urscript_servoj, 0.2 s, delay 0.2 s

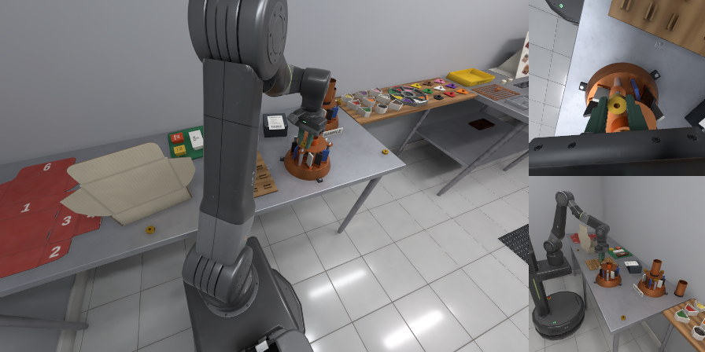R joints 48 32 80 0 68 -158, 346 -418 161, 0 0 -100, 94 33 0, 25. Torso joints 418. Base. Head -26 49. Camera -99 -36 636, 58 -28 -76, -43 -90 0
servoj([0.8404, 0.5623, 1.3996, -0.0008, 1.1819, -2.7509])
rq_move(196)
set_torso([0.418])
set_base([0.000, 0.000, 0.0000])
set_head([-0.4496, 0.8632])

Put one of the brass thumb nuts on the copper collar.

servoj([0.8375, 0.5609, 1.4032, -0.0007, 1.1791, -2.7466])
rq_move(205)
